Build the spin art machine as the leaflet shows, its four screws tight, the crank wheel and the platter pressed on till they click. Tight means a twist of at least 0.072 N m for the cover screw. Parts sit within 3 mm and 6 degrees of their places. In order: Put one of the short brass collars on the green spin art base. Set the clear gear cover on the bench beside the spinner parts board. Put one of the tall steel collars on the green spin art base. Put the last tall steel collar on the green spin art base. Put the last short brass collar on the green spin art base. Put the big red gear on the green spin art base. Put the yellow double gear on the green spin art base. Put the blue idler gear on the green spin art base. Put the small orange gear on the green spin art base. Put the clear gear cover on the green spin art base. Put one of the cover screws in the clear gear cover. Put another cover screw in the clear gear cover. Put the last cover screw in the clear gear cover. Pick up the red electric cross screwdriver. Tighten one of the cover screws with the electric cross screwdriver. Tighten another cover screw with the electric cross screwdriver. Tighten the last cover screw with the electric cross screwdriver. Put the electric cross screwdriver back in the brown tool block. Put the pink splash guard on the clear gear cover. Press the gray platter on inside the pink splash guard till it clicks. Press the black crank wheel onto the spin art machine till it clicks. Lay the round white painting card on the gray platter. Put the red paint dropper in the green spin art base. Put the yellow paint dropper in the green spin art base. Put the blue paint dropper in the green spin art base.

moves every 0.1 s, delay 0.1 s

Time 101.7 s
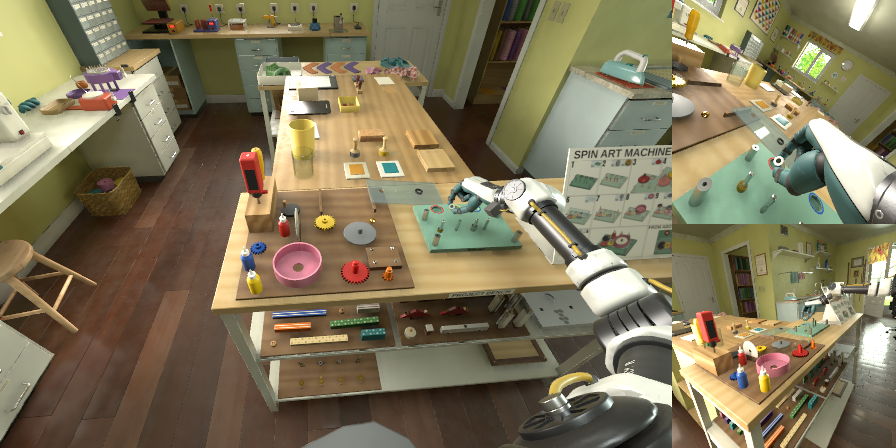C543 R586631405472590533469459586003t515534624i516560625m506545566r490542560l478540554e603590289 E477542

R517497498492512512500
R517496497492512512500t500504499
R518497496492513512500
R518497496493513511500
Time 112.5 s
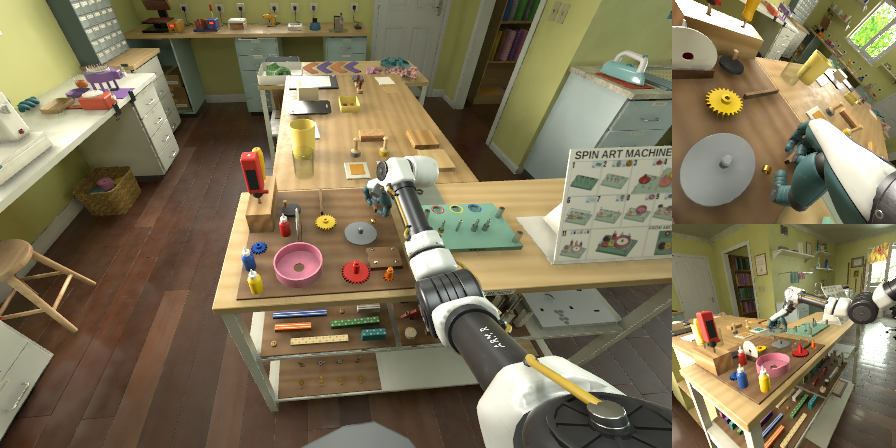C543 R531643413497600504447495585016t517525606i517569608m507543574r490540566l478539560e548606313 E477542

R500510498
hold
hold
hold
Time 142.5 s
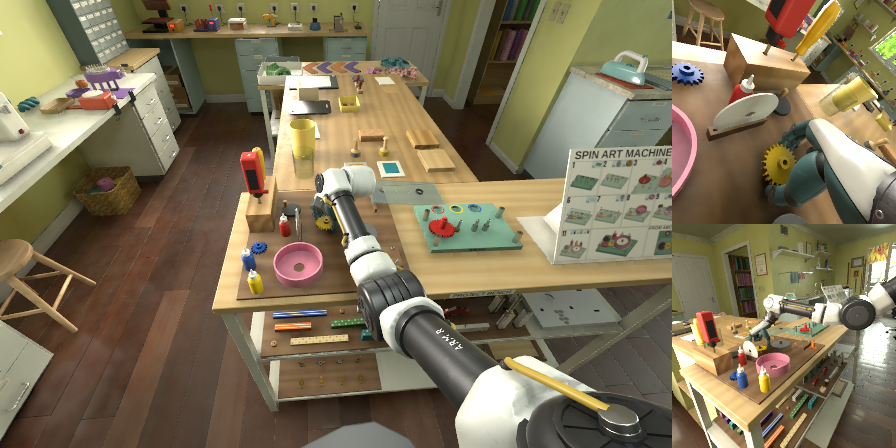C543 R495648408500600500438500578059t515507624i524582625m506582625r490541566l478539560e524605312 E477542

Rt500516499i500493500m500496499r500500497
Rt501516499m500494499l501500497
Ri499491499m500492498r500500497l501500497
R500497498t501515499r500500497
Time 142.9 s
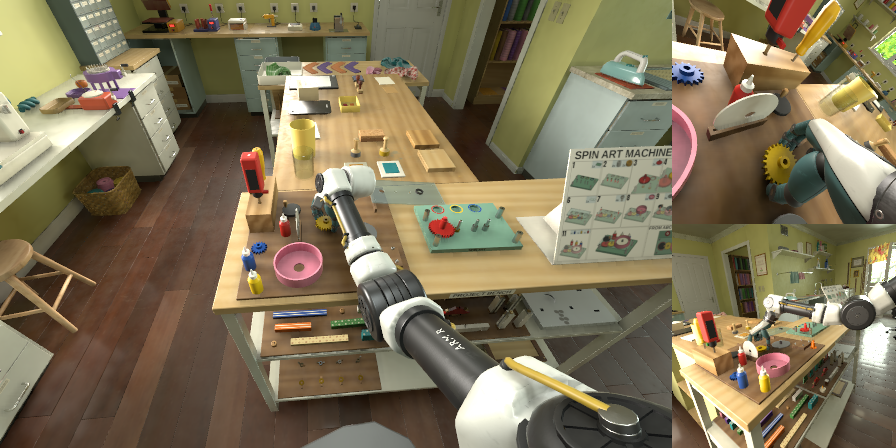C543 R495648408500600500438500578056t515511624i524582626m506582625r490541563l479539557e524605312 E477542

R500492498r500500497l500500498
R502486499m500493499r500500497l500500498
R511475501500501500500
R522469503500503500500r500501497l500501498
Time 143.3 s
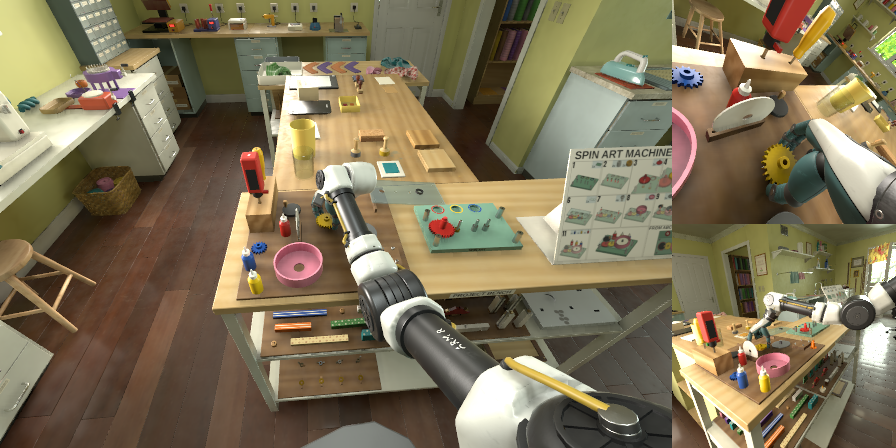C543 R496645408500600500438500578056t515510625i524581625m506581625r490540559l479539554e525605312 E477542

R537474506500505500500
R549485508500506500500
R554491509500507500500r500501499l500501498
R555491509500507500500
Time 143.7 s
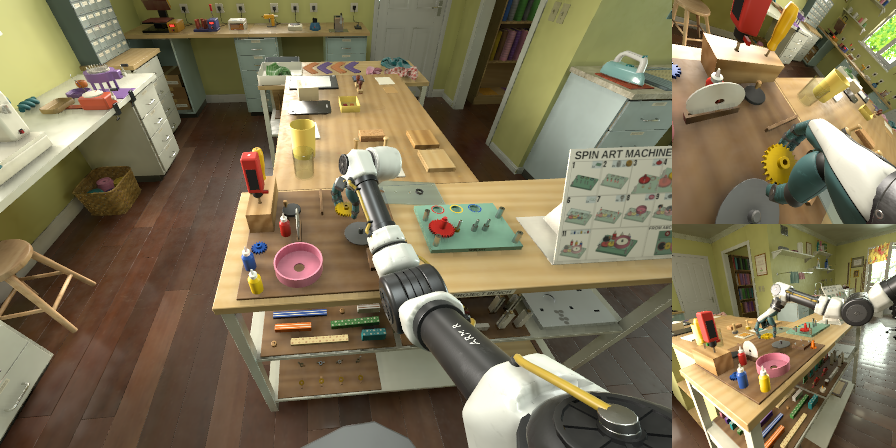C543 R513636411500600500444500583056t515510625i524581625m506581625r490541557l478540552e533604314 E477542

R554491508500507500500
R554491507500507499500r499501499l500501500
R553492504500508499500
R554491499500508500500
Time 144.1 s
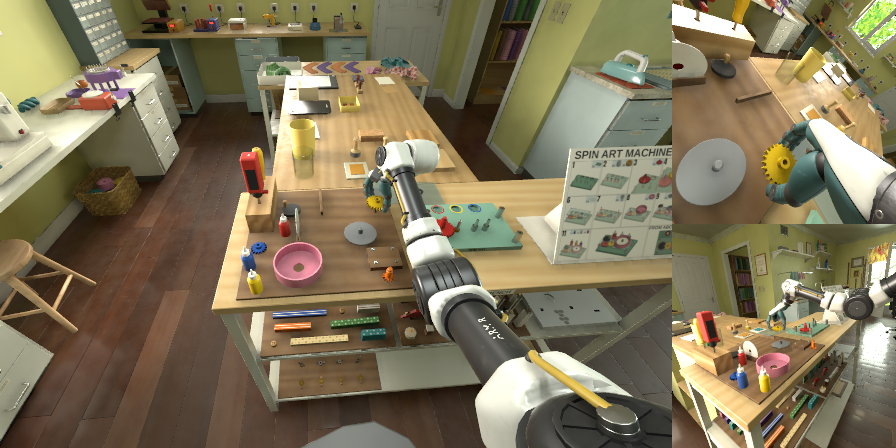C543 R536634414500600500452500588056t515510625i524581625m506581625r490542556l478542551e546602316 E477542

R554492492500507500500
R553491487500507500500
R553491483500508500500
R552491481500508500500
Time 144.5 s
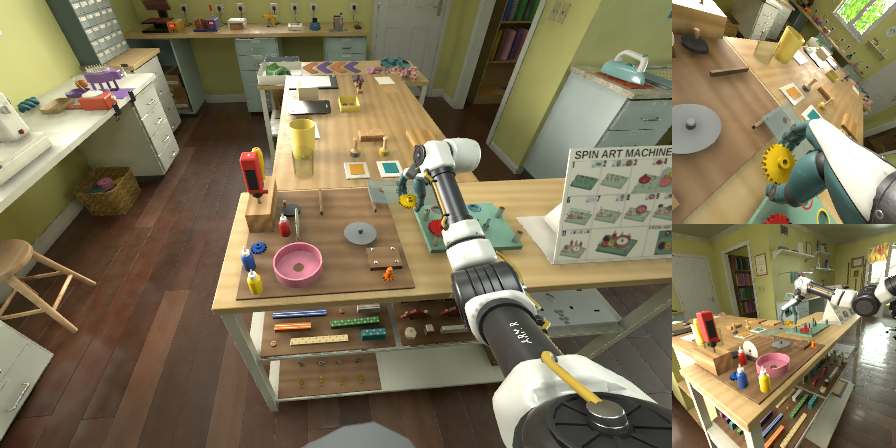C543 R558631411500600500463500593056t515510625i524581625m506581625r489543556l478542551e562601313 E477542

R552491480500507500500
R552491481500507500500
R550492482500507500500
R545496483500506500500
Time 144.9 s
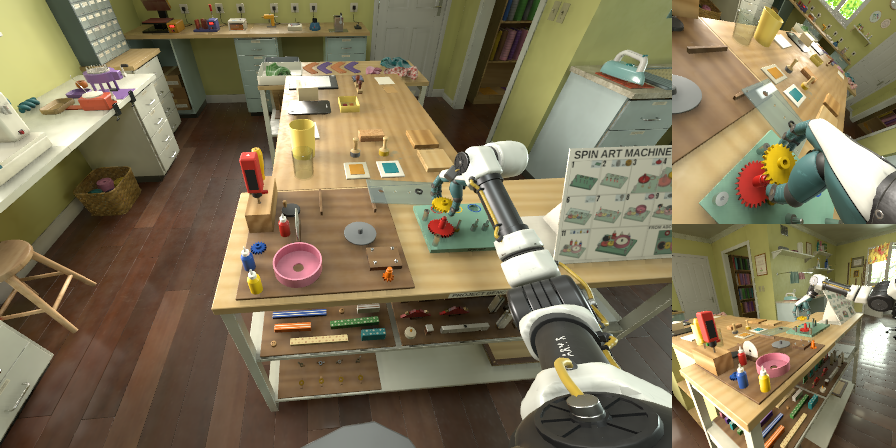C543 R580628404500600500473500596056t515510625i524581625m506581625r489543556l478542551e581599304 E477542

R528505488500504500500
R511514494
R500512498
hold
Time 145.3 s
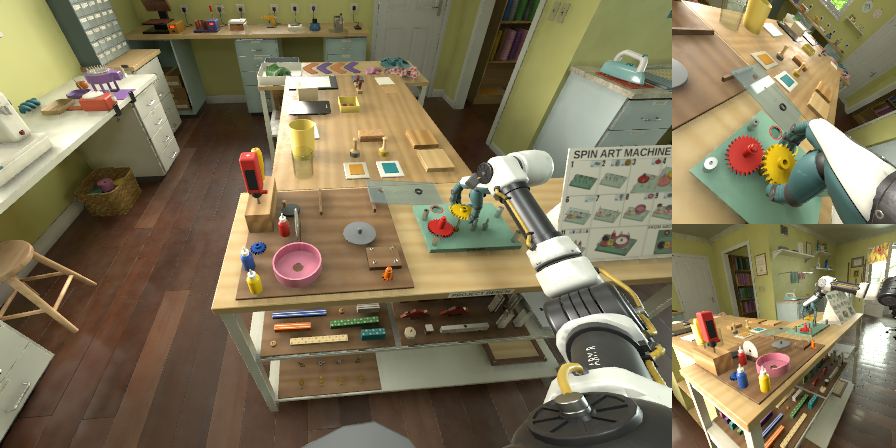C543 R590632400500600500477500597056t515510625i524581625m506581625r489543556l478542551e591596298 E477542

R499499499
hold
hold
hold
R500503499
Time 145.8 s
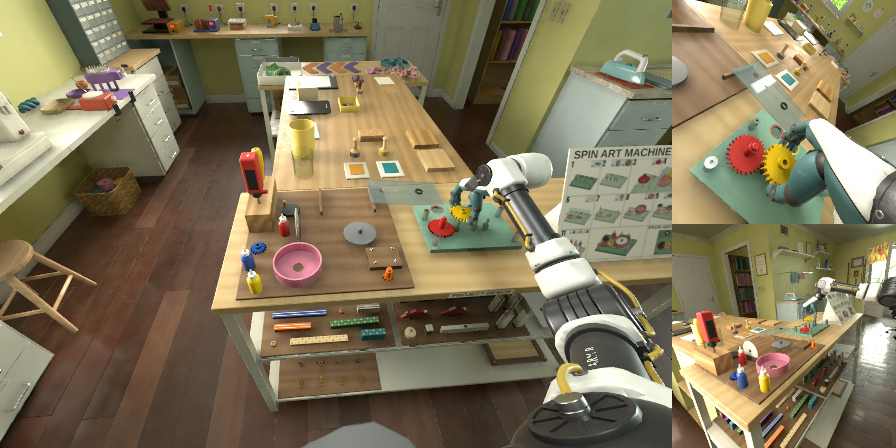C543 R590632400500600500477500597056t515510625i524581625m506581625r489543556l478542551e591596297 E477542

R501508499500500501500
R501510499
R500507499
R499503499
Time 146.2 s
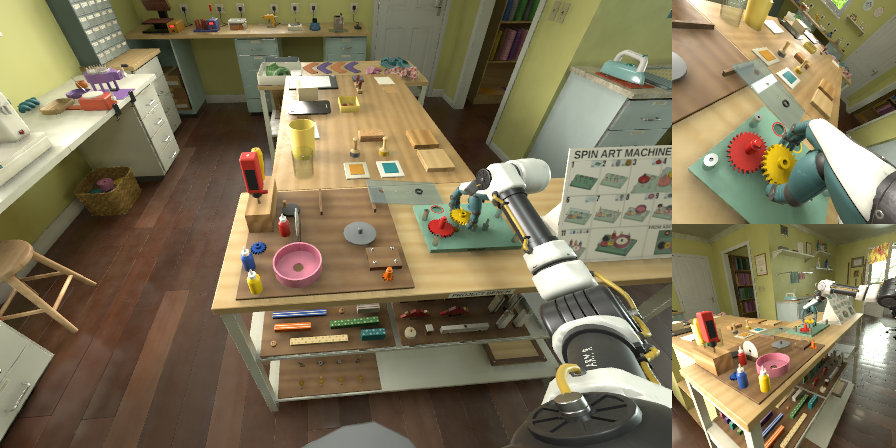C543 R591636400499600500477500597056t515510625i524581625m506581625r489543556l478542551e591597297 E477542

hold
hold
hold
R500507498
R500515498500501500500
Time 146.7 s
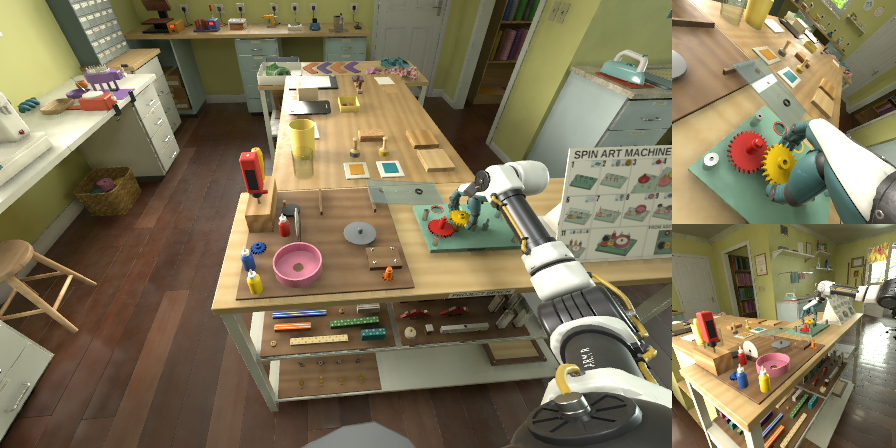C543 R591637400499600500477500597056t515510625i524581625m506581625r489543556l478542551e590598298 E477542

R499514499500507500500
R499506499500513500500
R499501499501517500500
R499500499500518500500
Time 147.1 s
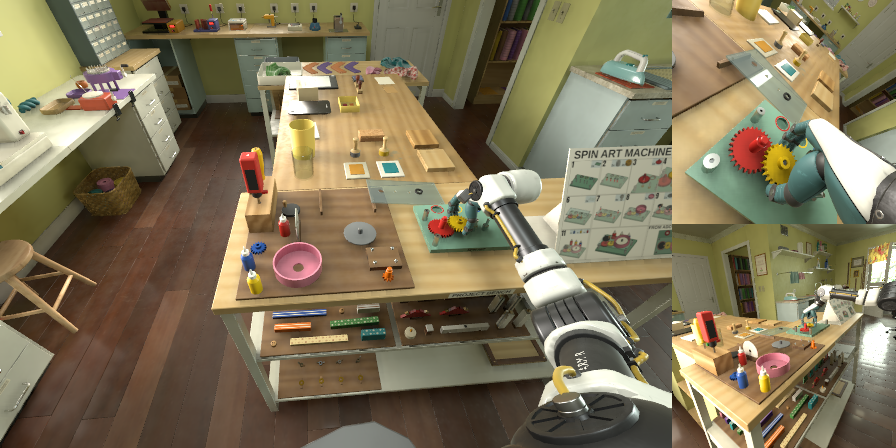C543 R591642400499600500486500599056t515510625i524581625m506581625r489543556l478542551e589601297 E477542

R499499499500518500500
R499498499500518499500
R499500498500515499500
R499501499500511500500
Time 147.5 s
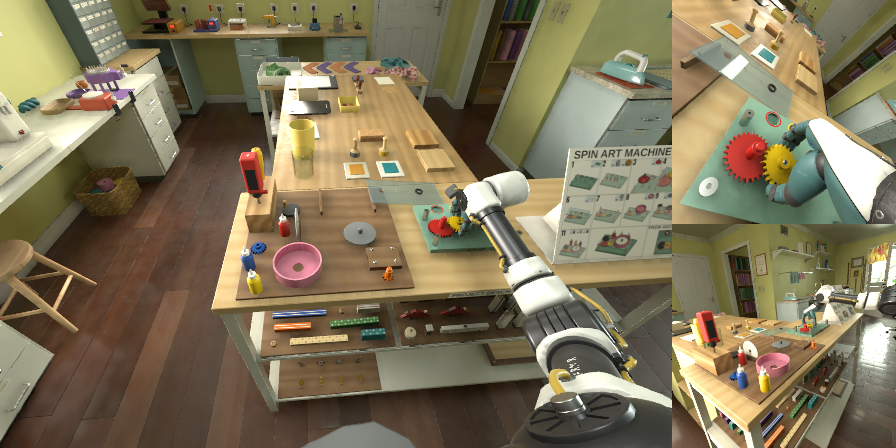C543 R591643400499600500513500599056t515510625i524581625m506581625r489543556l478542551e586605296 E477542

R499500499500506500500
R500499499
hold
hold
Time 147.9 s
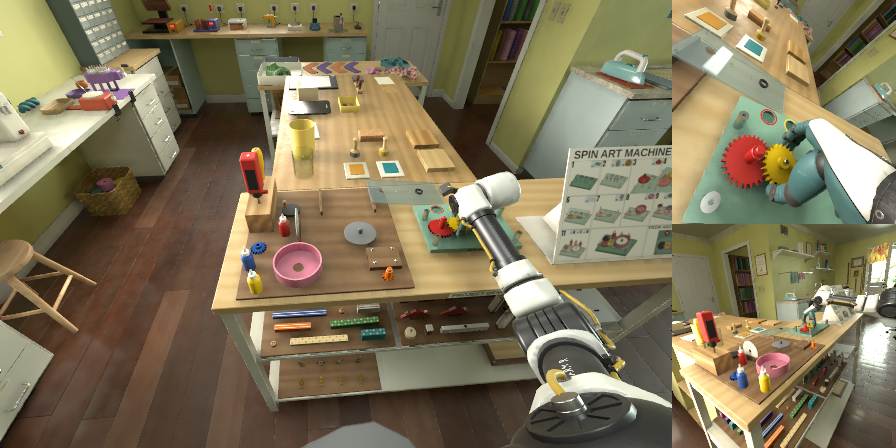C543 R591644400499600500523500597056t515510625i524581625m506581625r489543556l478542551e584606296 E477542

Rt501512499i499494500m500496500
Rt500504500i500498500m500499500
Rt500499500i500501500m500501500
Rt500497500i500503500m500503500
Rt500495500i500505500m500505500
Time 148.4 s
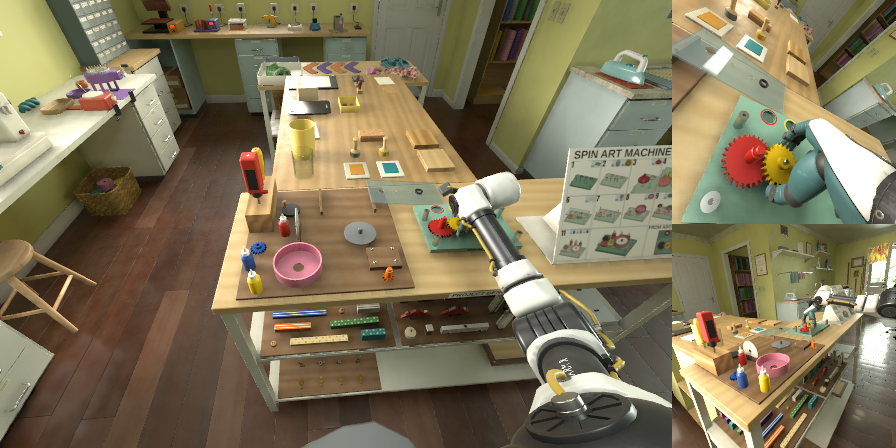C543 R591644400499600500523500597059t515508625i524582625m506582625r489543556l478542551e584606296 E477542

Rt500489500i500513500m500512500r500499502l501498503
Rt500493500i500510500m500509500r501498506l500499503
Ri500505500r500499504l500499504
Rt500501500
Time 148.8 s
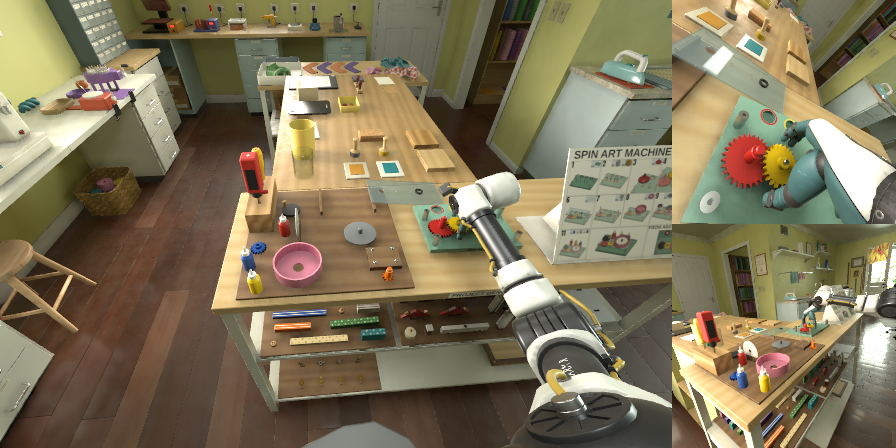C543 R591644400499600500523500597079t515499625i524594625m506593625r490541560l478541554e584606296 E477542

Rr500500502l501498504
hold
Rr500500502l501499503
Rr500500502
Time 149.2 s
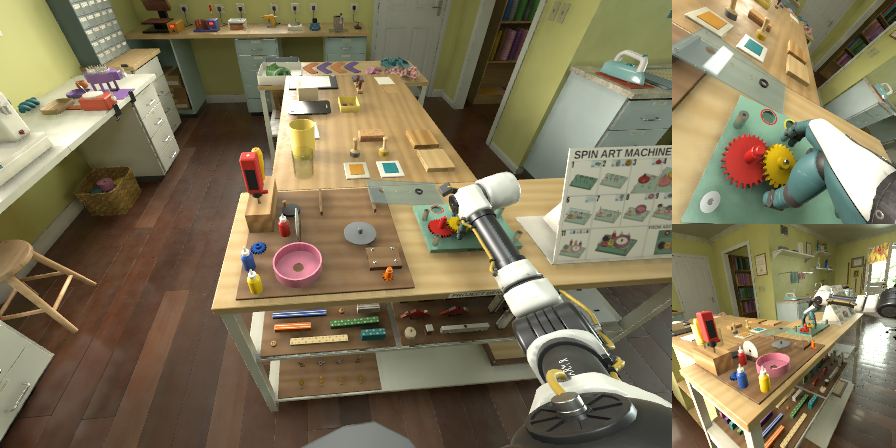C543 R591644400499600500523500597078t515500625i524593626m506593625r490541563l479539558e584606296 E477542

Rr500500502
R498489498r500500502l500500501
R497473498
R489469497500497500500r500499501
R475480495501490500500
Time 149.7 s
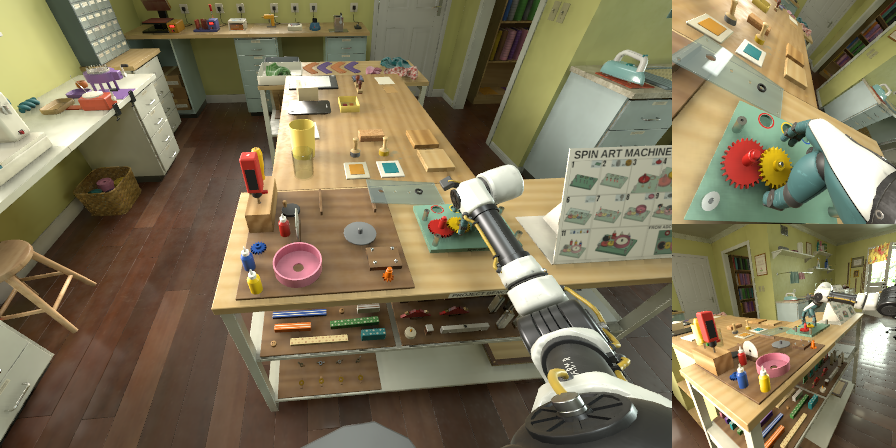C543 R590637400499600500523500597078t515500625i524593626m506593625r490541565l478539560e585605296 E477542

R463493493501485500500
R457498492500483501500
R456499492500483501500
R457498492501484501500
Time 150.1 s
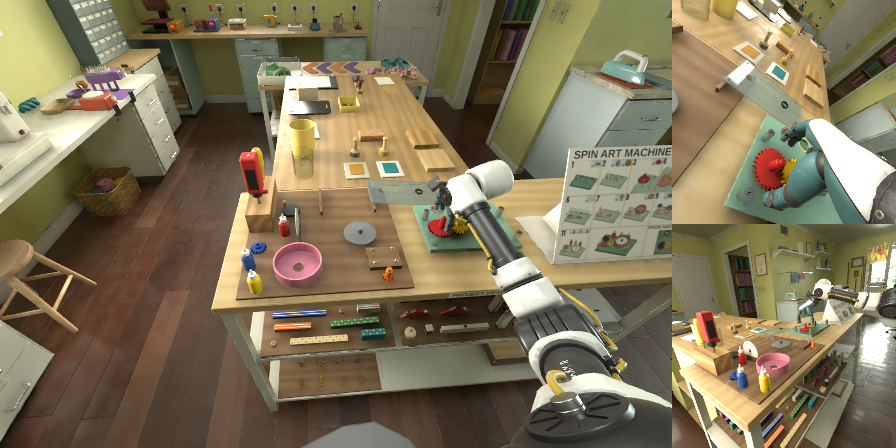C543 R575635398498600501502499600078t515500625i524593626m506593625r490540566l478539560e584606295 E477542

R457498492501484501500
R457498492501483500500
R456498492501483500500
R457498492500484501500
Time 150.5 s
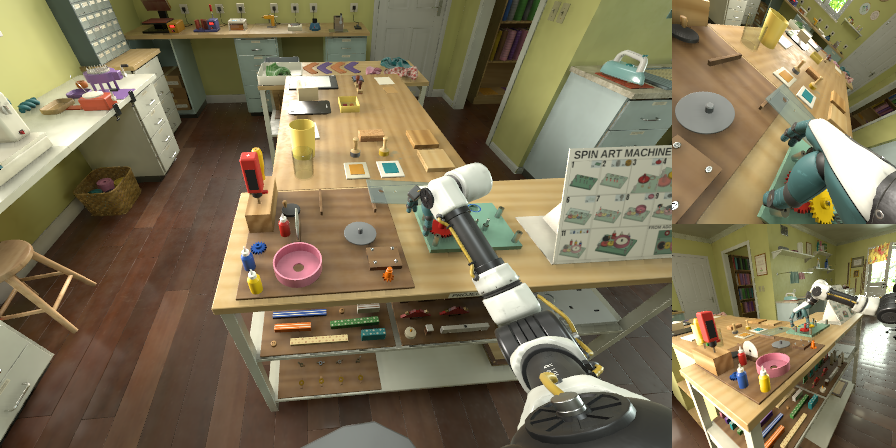C543 R557635395498600502478498597078t515500625i524593626m506593625r490540566l478539560e578611295 E477542

R466498494500487501500
R482498497
R495498498500498500500
hold
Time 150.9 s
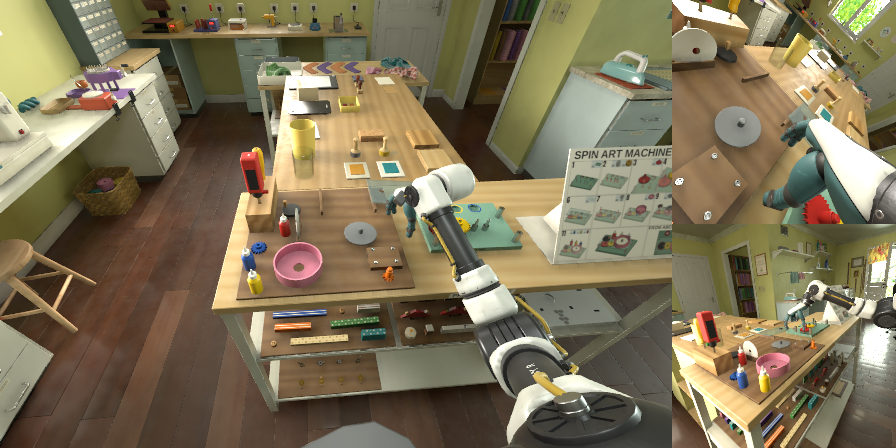C543 R546635394497600502464497593078t515500625i524593626m506593625r490540566l478539560e571614297 E477542

hold
hold
Rt500499500i498502500m500494499
Rt500495500i496506500m499473491
Rt500491499i493510499m499459473
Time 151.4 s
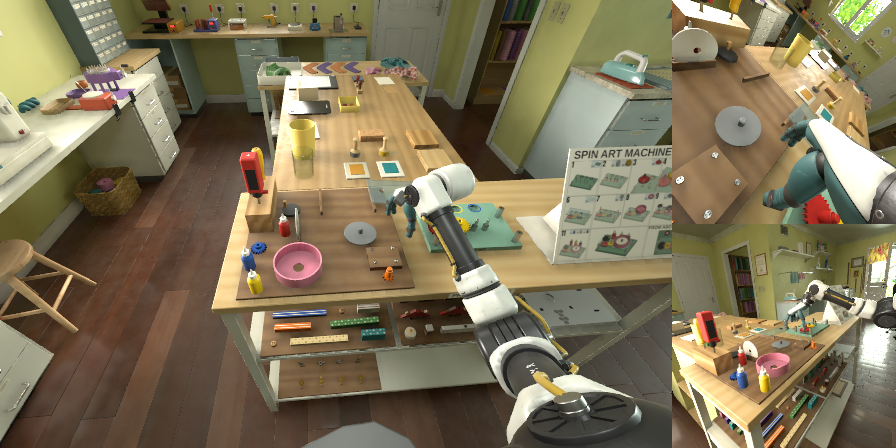C543 R546635394497600501464498593078t515500625i524594626m506592625r490540566l478539560e571614297 E477542

Rt500490498i493509498m500461460
Rt500493498m502479461
hold
Rm500499491
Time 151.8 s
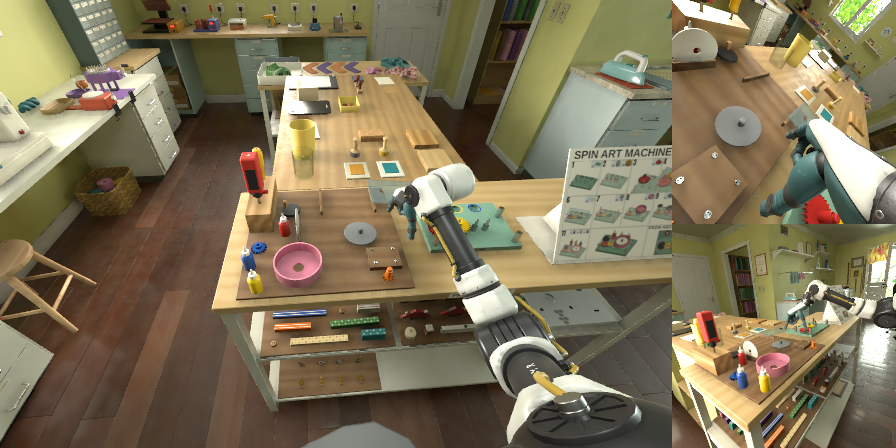C543 R546635394497600501464498593069t515490623i516603625m506545584r490540566l478539560e571614297 E477542

Rm500499497
hold
hold
B506499509
B515497523
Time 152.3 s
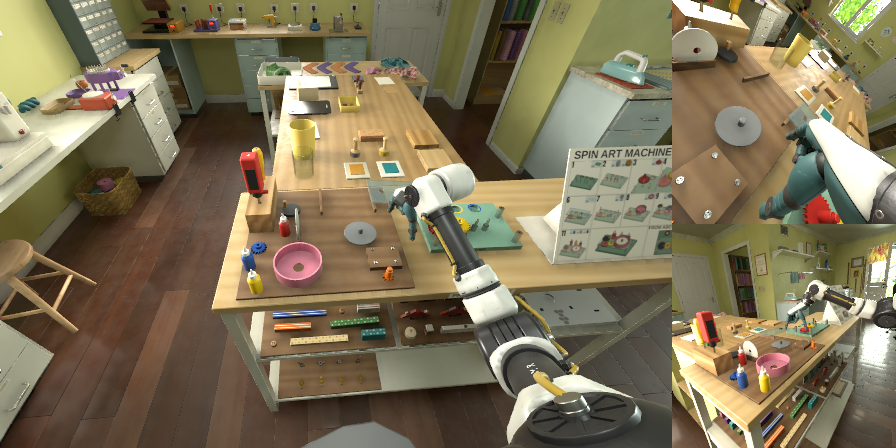C543 R546635394497600501464498593070t515488623i515603625m506543574r490540566l478539560e571614297 E477542

B522495532
B520495530
B512497517
hold
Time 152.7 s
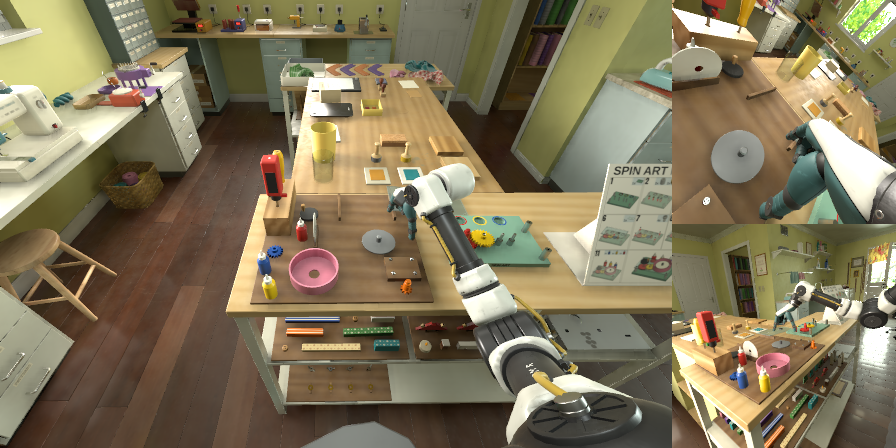C543 R546635394497600501464498593070t515488623i515603625m506543574r490540566l478539560e571614296 E477542

hold
hold
hold
hold
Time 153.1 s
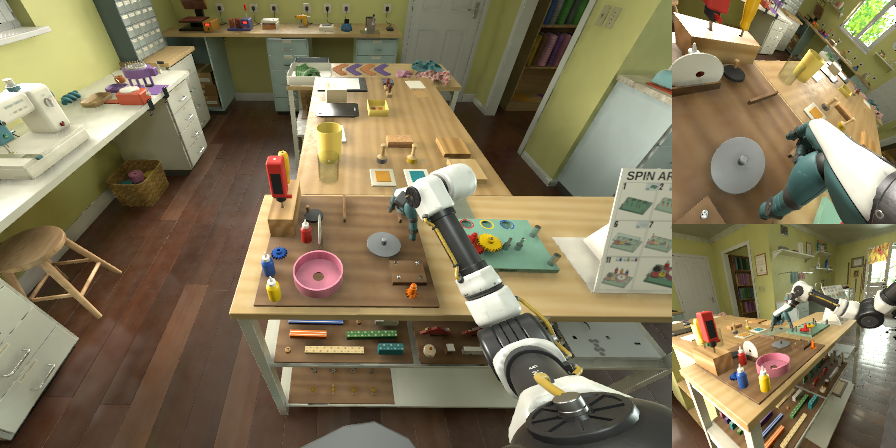C543 R546634393497600502464497593070t515488623i515603625m506543574r490540566l478539560e572614297 E477542

hold
hold
hold
hold
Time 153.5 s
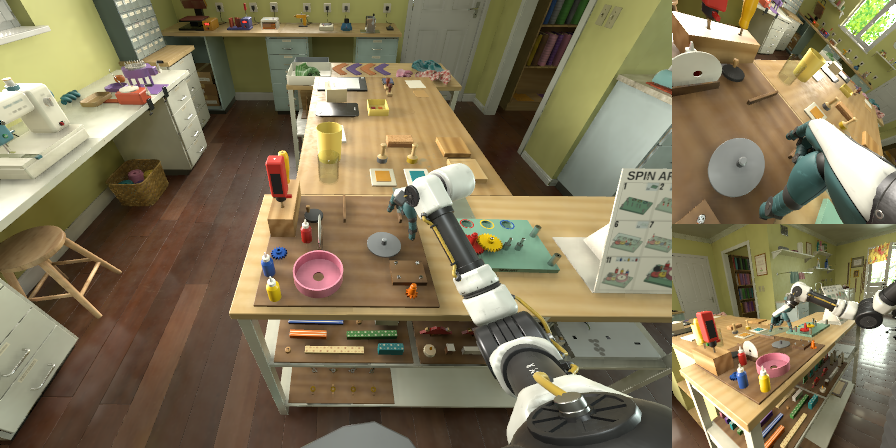C543 R546635393497600501464498593070t515488623i515603625m506543574r490540566l478539560e571614296 E477542

hold
hold
hold
hold
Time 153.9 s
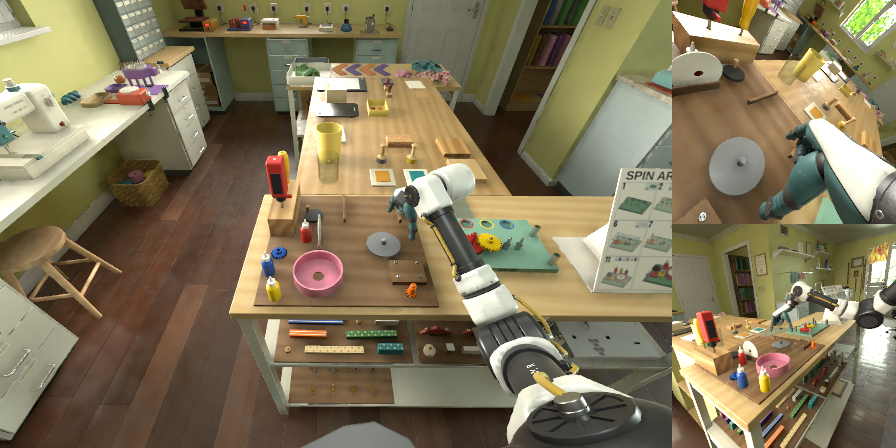C543 R546635394497600502464498593070t515488623i515603625m506543574r490540566l478539560e571614297 E477542

R485495486500494500500t501511502i500494501
R471493473501488500500t501517499i500488501
R463494465501484500500t500517495i500489500
R461497463500483501500t500514488i500494498
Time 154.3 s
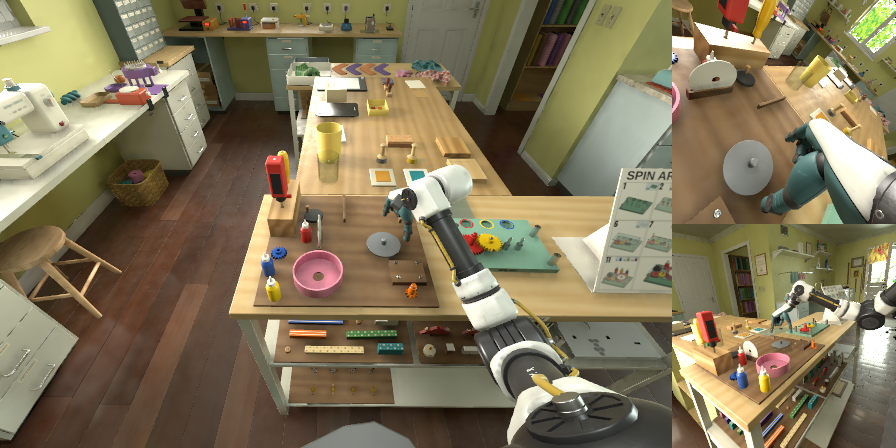C543 R540634388497600502456497590056t515498624i515596627m506543574r490540566l478539560e571616294 E477542

R460498462500483501500t501511485i500492488
R459499463500483501500t501512488i500489482
R459499464501482500500t501512494i501490485
R458499466501482500500t500508498i501491493
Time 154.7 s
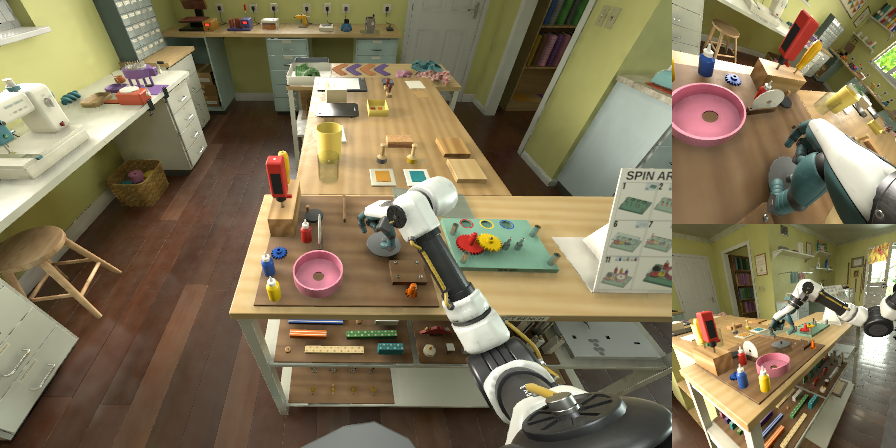C543 R524633374496600502436496577031t516516608i515581615m506543574r490540566l478539560e567622289 E477542

R456499474500482501500i501491499
R453499485500481501500t500501500i501495500
R452498501500482500500t500499500i500497500
R450498513500482500500t500499500
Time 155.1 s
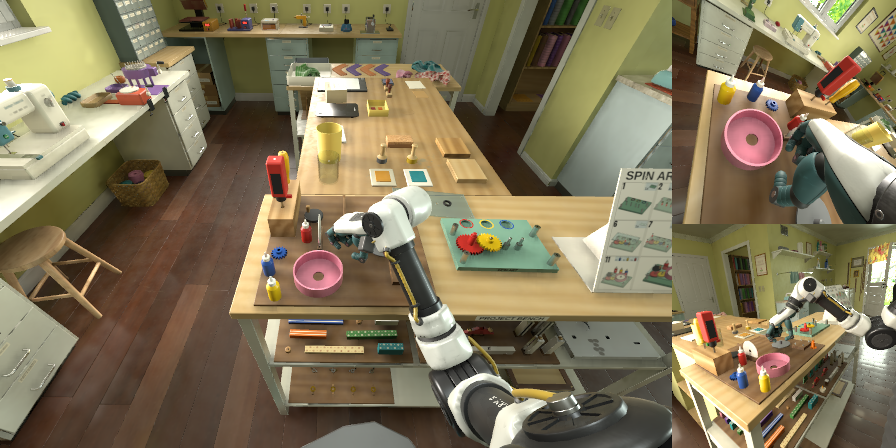C543 R506634364495600502418494557018t517524606i517570608m506543574r490540566l478539560e550628286 E477542

R449498519500482501500i500498499
R449498521501483501500t500503499i501495498m500500499r500500499l501500499
R451498520502483500500t500502499i500498499m500501500r500501500l501500500
R452498519502483500500t501501500i500501501r500500501
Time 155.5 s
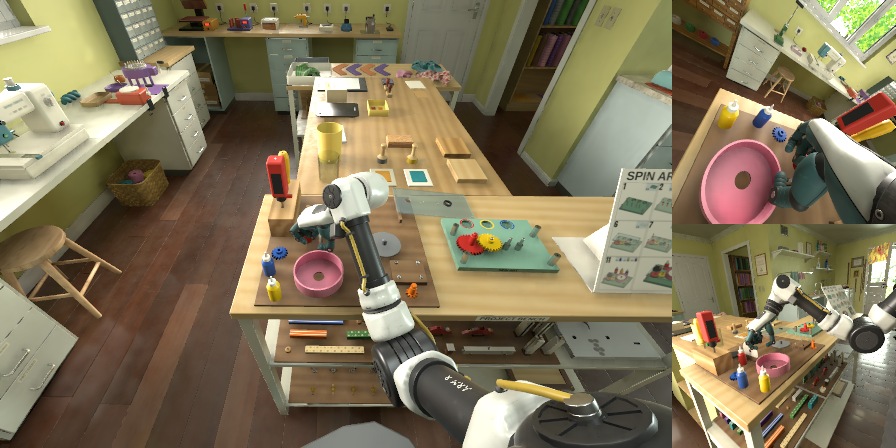C543 R486634371494600501406494534017t517524606i517568607m506543574r490540566l479539559e528621296 E477542

R455500518501484501500m500500501r500500501
R461503516501485501500t500500501
R474513511501490501500
R486522505
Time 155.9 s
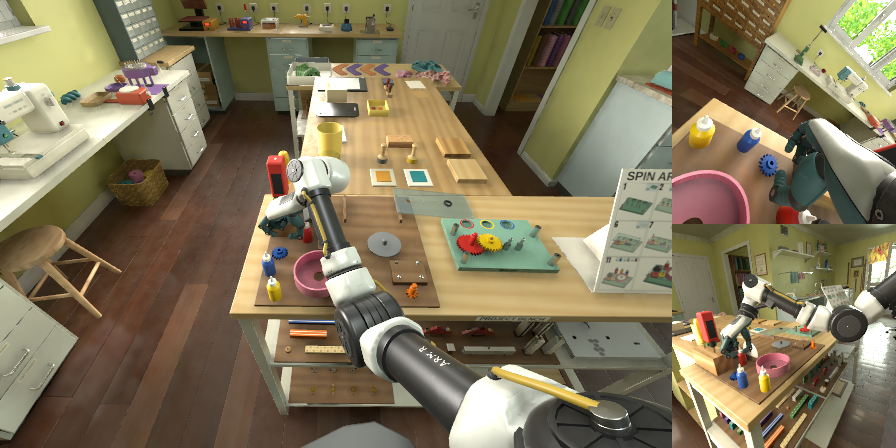C543 R467635379493600500401493511016t517525606i517569608m506543574r490540566l479539560e514608306 E477542

R496524501
R499519499501501500500
R501511499
hold
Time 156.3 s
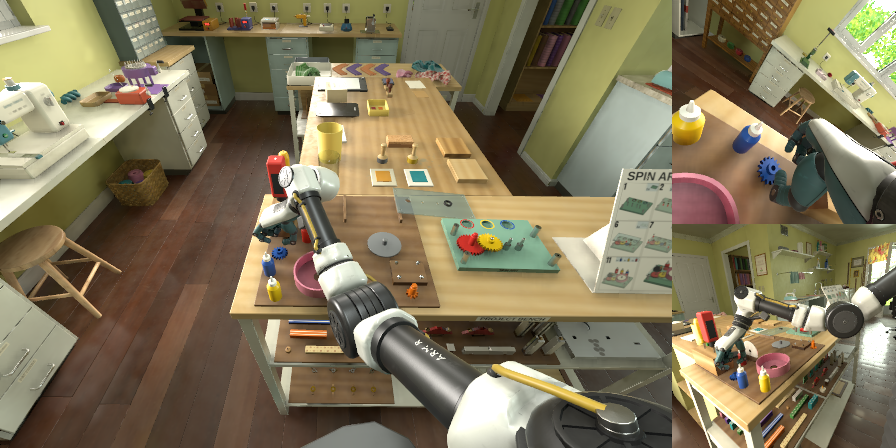C543 R464644380493600500401493507016t517525607i517569608m506543574r490540566l479539560e512607306 E477542

hold
hold
hold
R500508500
R500517501
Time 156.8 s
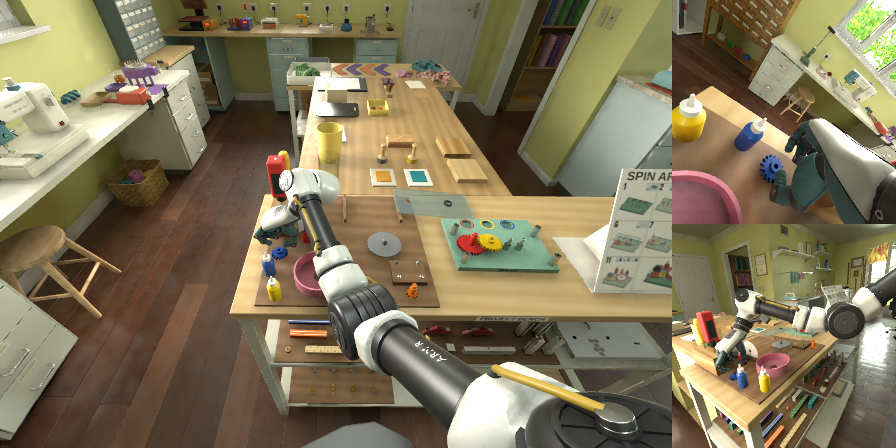C543 R464645381493600501401493508016t517525607i517569608m506543574r490540566l479539560e513607306 E477542

R500518501
R499511500
R499505498
hold
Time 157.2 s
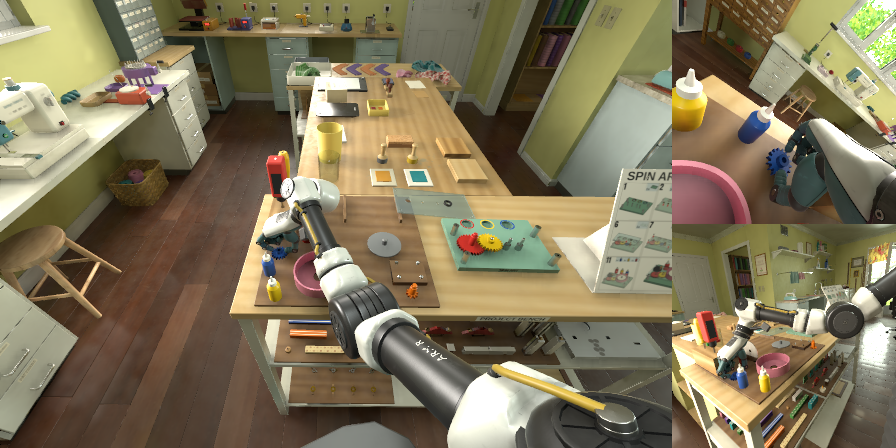C543 R464652381493600501401493508016t517525606i517569608m506543574r490540566l479539560e513607306 E477542

hold
hold
Rt501504501i500495500
hold
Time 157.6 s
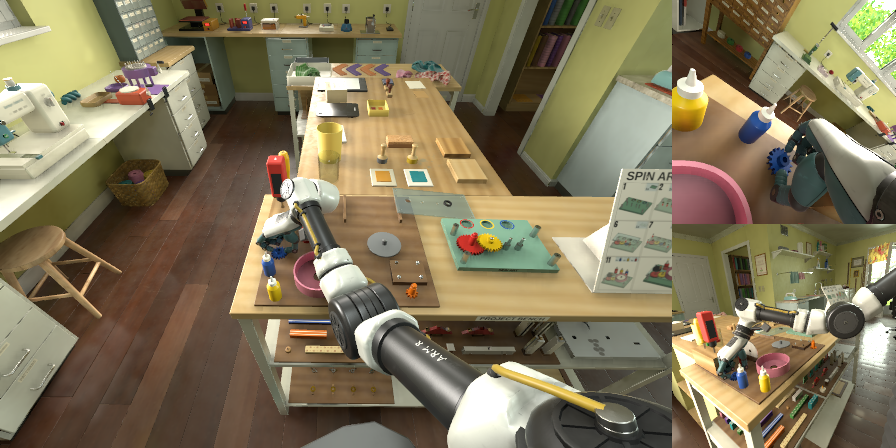C543 R464652382493600501401493508015t517526606i517569608m506543574r490540566l479539560e513607306 E477542

Ri501495500
Rt501502500i501495499
Ri500500499
Rt500502500
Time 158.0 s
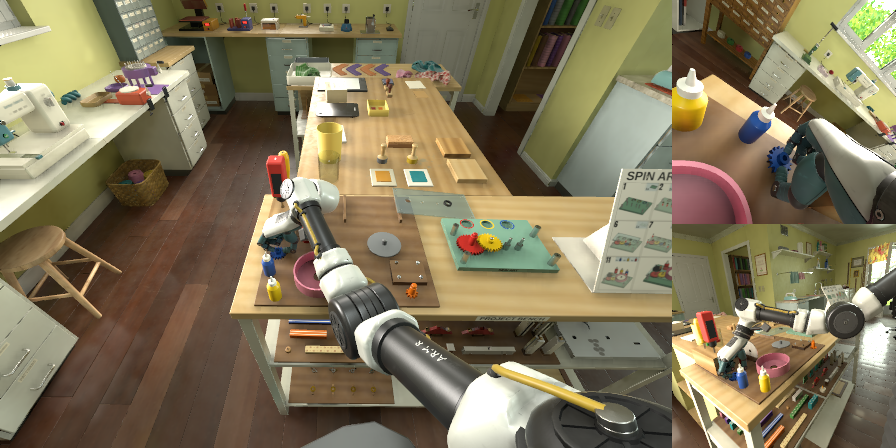C543 R464652381493600501401493508008t518530606i518563608m506543574r490540566l479539560e513607306 E477542

Rt500503501
Rt500503501
Rt500503501
hold
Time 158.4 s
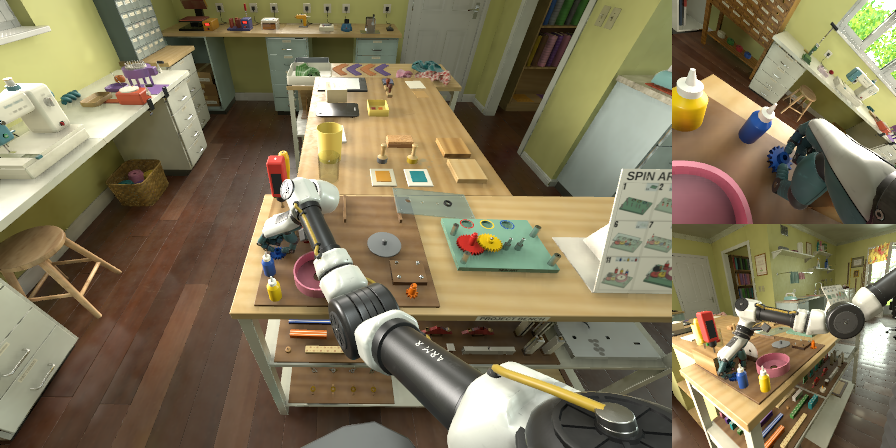C543 R464652381493600501401493508005t518534606i518565607m506543574r490540566l479539560e513607306 E477542

hold
Rt500497500i500499500
Rt500499500i500496499m500500498r500500498l500501498
Rt500500499m500500497r500500497l500500497
Rt500502500m500500497r500500497
Ri500497499m500500497r500500497l501500497
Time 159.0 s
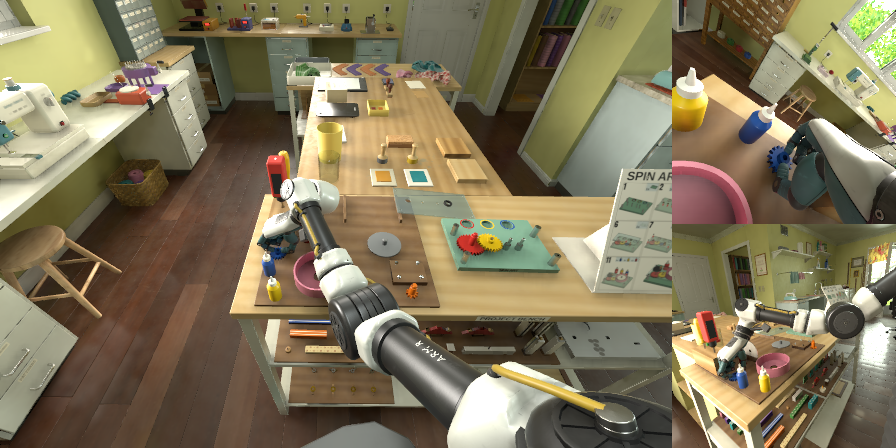C543 R464652381493600501401493508004t518534605i518563607m506543572r490540564l479539558e513607306 E477542

Rm500500497r500500497
Rm500500497r500500497l501501498
Rm500500497r500500497l500500498
Rm500500497r500501498l500501498
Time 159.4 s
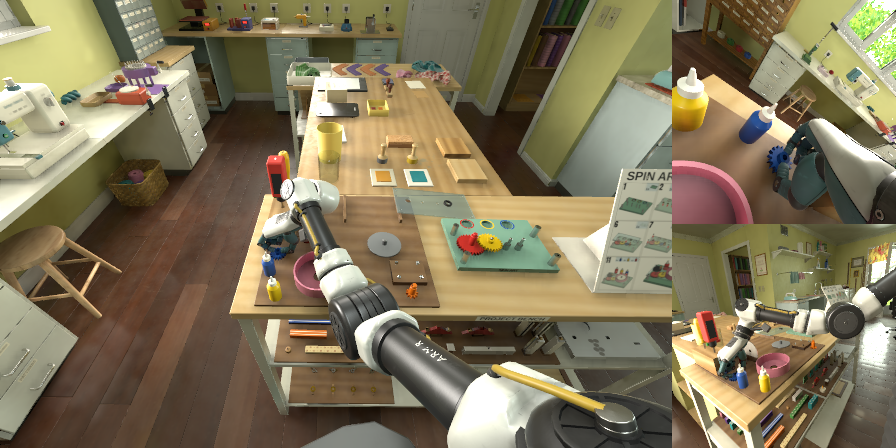C543 R464652381493600501401493508003t517535605i518563607m506543569r490540561l479539555e513607306 E477542

hold
R500498499m500501498r500501499l500501499
R500493499
R499484499r499501499
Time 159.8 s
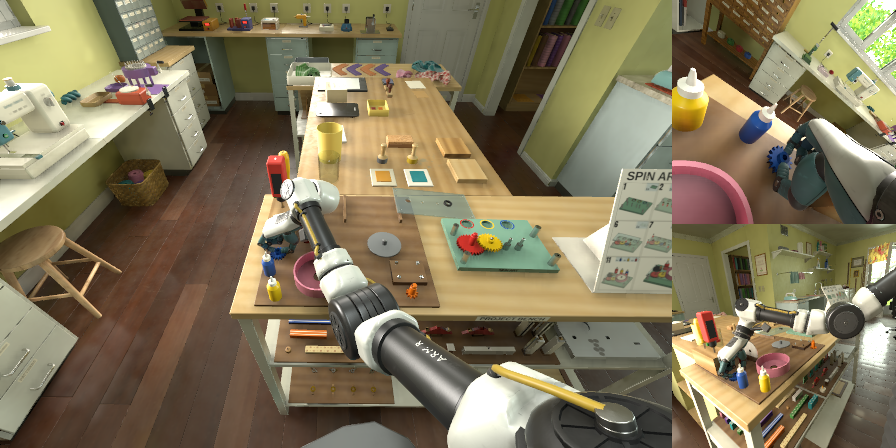C543 R464652381493600501401493508004t517535605i518563607m506544565r490541558l479541553e513607306 E477542

R499466499t500501500i500499500m500500501r499501500
R500449499m500500502r500500501l500500501
R506442500
R513446501500501500500t501501499m500500502r500500502l500500502
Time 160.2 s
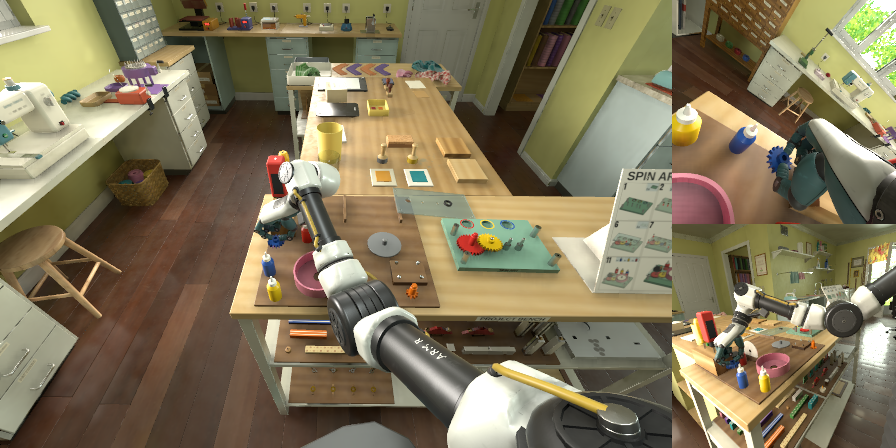C543 R464637381493600501401493508004t517534606i518563608m506544566r490541559l478541553e512606307 E477542

R527462505500506500500
R540478507499511500500t501502499i501497499
R551492509499514500500m500500499r500500499l501500499
R554497511500514500500t500501500i500498499r500500499l501500499
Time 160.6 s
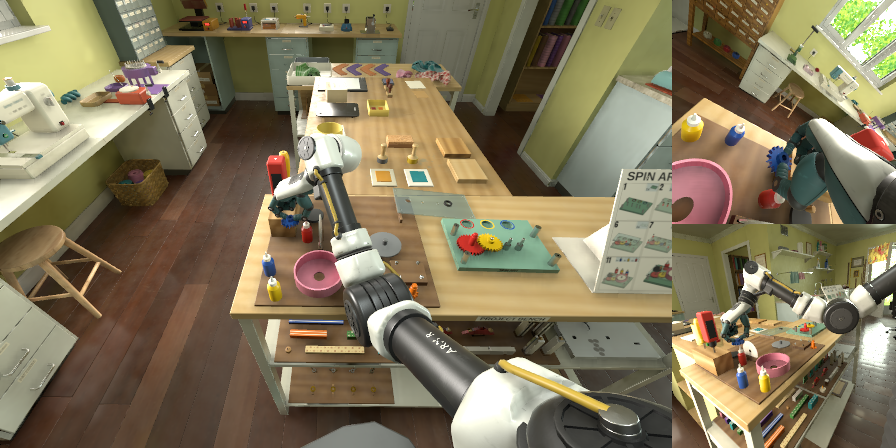C543 R477623384493600502402493519004t518534606i518563608m506544568r490542560l478541555e519605310 E477542

R556499511500514500500m500499500l501500500
R555498511500514500500m500500501r500500501
R555498511500514500500t500502499
R555498511500514500500
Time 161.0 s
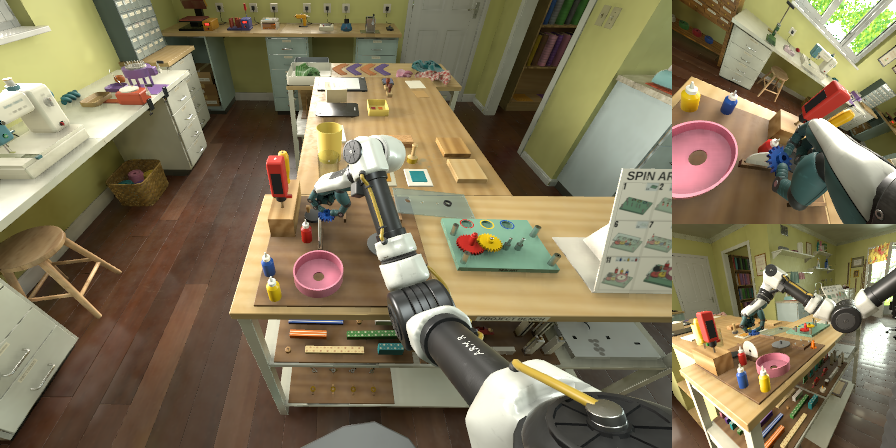C543 R500623389493600503408493538004t518534606i518562607m506544568r490541560l479541554e536610310 E477542

R556499511500514500500
R556498511500514499500
R555498511500513500500
R555498511500513500500
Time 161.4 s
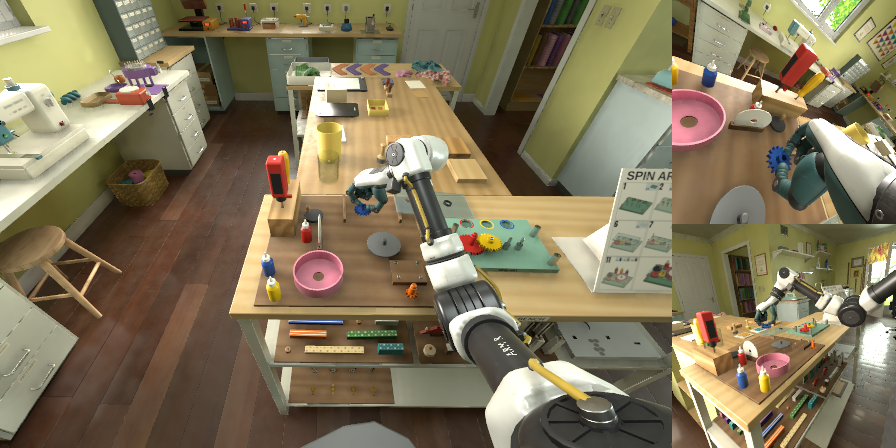C543 R524623394494600504417493556004t518534606i518563607m506544568r490541560l479541554e556609309 E477542

R555498511500514500500
R552500510500513500500
R537508507500510500500
R522515503500506499500
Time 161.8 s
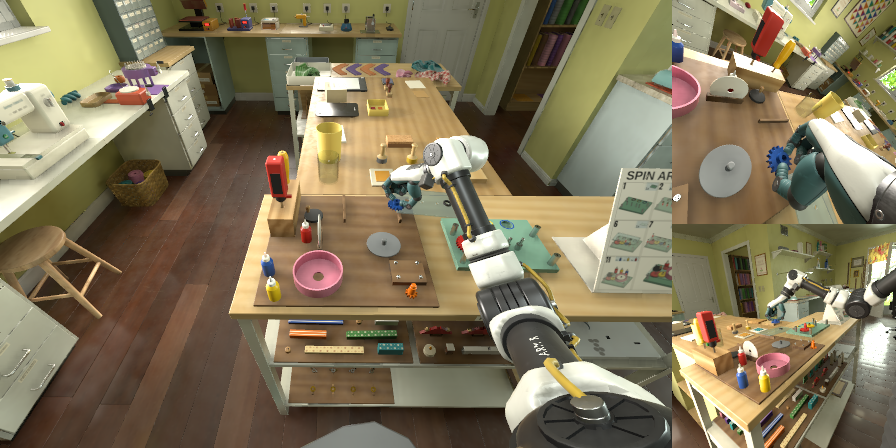C543 R546624399495600505429493570004t518534606i518563607m506544568r490541560l479541554e571604306 E477542

R508512501
R502503500
R499499498501500500500
hold
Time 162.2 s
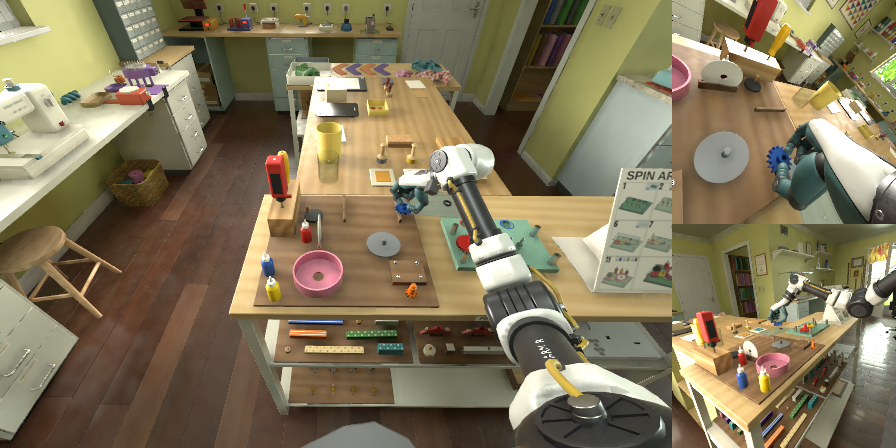C543 R550628400495600505432493573004t518534606i518563607m506544568r490541560l479541554e574604305 E477542

R500498498
B497499498
B489494493
B479489486
